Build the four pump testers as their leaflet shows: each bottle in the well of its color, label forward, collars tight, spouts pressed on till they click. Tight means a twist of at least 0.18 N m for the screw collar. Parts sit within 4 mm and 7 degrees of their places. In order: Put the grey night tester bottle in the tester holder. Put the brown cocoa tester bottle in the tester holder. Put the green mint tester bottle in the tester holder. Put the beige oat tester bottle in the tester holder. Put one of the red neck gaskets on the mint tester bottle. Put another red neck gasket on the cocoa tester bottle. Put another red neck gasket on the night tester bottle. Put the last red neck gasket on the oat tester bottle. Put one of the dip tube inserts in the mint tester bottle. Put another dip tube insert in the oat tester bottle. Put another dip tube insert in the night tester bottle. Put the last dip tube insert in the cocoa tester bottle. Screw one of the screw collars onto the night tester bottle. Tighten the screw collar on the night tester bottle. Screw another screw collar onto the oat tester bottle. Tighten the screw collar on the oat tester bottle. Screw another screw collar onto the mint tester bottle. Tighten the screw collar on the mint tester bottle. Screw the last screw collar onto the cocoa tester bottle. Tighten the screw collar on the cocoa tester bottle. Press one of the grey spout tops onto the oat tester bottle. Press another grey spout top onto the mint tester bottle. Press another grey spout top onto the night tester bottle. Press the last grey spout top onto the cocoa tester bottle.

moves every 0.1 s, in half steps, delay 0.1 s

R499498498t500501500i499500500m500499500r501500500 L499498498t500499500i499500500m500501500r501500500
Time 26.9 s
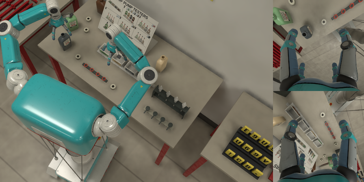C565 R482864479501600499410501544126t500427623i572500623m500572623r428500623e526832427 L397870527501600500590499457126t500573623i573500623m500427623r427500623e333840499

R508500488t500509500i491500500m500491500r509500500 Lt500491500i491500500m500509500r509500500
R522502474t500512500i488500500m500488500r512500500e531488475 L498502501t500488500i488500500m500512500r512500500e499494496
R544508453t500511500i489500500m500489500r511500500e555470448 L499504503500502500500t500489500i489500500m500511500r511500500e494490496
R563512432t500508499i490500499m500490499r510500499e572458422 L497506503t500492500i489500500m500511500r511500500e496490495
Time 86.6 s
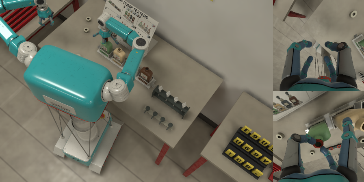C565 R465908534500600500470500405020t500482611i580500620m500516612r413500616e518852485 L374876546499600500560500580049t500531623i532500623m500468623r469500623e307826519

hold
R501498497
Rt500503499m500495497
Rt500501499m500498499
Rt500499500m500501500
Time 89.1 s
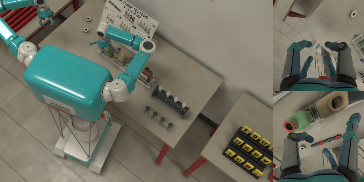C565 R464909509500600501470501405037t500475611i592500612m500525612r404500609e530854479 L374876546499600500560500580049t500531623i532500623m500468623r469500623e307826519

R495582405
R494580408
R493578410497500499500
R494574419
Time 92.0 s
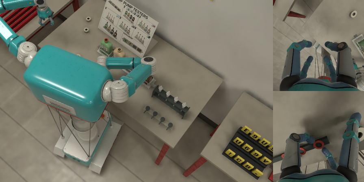C565 R462944480500600500469500405029t500479611i592500612m500521612r404500609e533878469 L374876546499600500560500580049t500531623i532500623m500468623r469500623e307826519

Rt500503500m500494500
Rt500504500m500494500
Rt500500499m500497498
Rt500502497i502500498m500494495r502500502
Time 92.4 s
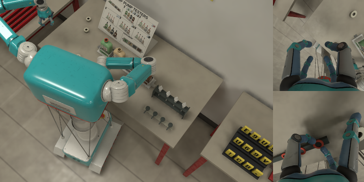C565 R462944480500600500469500405021t500482612i592500612m500516613r404500609e533878469 L374876546499600500560500580049t500531623i532500623m500468623r469500623e307826519

Ri499500501r504500503
R500496500t500505498i497500502m500494497r505500504
R502486499i497500502r505500504
R504472500t500505498i497500502r505500504
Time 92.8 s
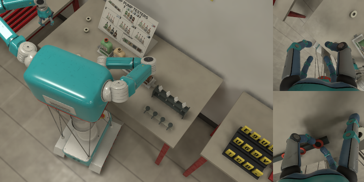C565 R462943480500600500469500405020t500482611i589500615m500516611r409500612e533877470 L374876546499600500560500580049t500531623i532500623m500468623r469500623e307826519

R514452503i495500503r505500504
R530436505i495500503r506500504
R554424511i495500503r506500504
R570416515i495500503r506500503
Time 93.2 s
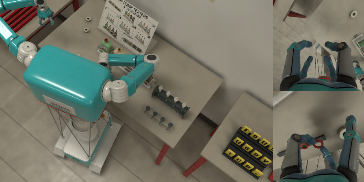C565 R467933481500600500469500405020t500482612i585500617m500516612r414500616e536871470 L374876546499600500560500580049t500531623i532500623m500468623r469500623e307826519

R581416515i496500502r505500503
R587420513r505500503
R587422509
R588424506
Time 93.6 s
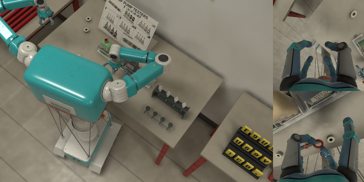C565 R485916484500600500469500405020t500482612i580500620m500516612r420500619e551856461 L374876546499600500560500580049t500531623i532500623m500468623r469500623e307826519

R594430504
R599440500
R607456494
R612472490
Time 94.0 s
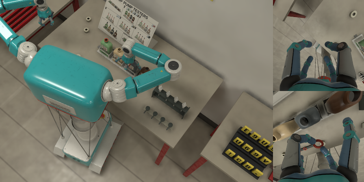C565 R505902485499600500469500405020t500482612i580500620m500516612r421500620e562843444 L374876546499600500560500580049t500531623i532500623m500468623r469500623e307826519

R610484485
R602490481502500499500
R580496484
R553502488
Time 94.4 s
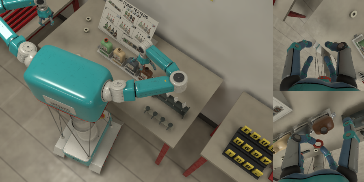C565 R528899482499600501469500405020t500482611i580500620m500516612r421500620e567837423 L374876546499600500560500580049t500531623i532500623m500468623r469500623e307826519

R526502494499500498500
R507500497
hold
R499498498
hold
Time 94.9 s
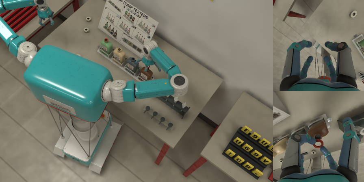C565 R533900480500600500469500405020t500482611i580500620m500516612r421500620e568836418 L374876546499600500560500580049t500531623i532500623m500468623r469500623e307826519

hold
R498518501
R496536500
R497538499
R499528498
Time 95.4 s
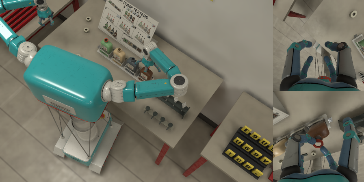C565 R533905481500600500469500405020t500482611i580500620m500516612r421500620e568839419 L374876546499600500560500580049t500531623i532500623m500468623r469500623e307826519

R499514498
hold
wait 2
Rt500502498m500497498
Rt500500501m500499500
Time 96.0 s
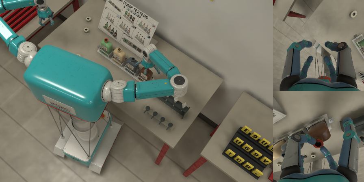C565 R533908481500600500469500405020t500482611i580500620m500516612r421500620e568840419 L374876546499600500560500580049t500531623i532500623m500468623r469500623e307826519

Rt500498500m500502500
Rt500497500m500503500
Rt500494500i503500498m500508500r497500498
Rt500494500i509500495m500509500r490500494
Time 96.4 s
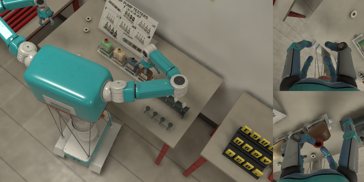C565 R533908481500600500469500405023t500481612i580500620m500517612r421500620e568840419 L374876546499600500560500580049t500531623i532500623m500468623r469500623e307826519

Ri512500492r487500492
Ri512500492r487500491
Ri508500494r491500493
Ri505500496
